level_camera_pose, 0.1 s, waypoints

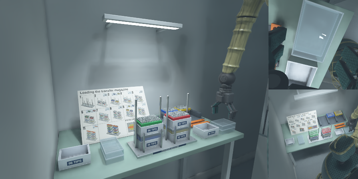R 551 326 865, 1 100 0, 41 0 -91, 98. Base. Camera 423, 0 18 98, 100 0 0
R638581466501600500541500409098 B500500500

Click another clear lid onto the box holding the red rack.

R638586466501600500540500408098
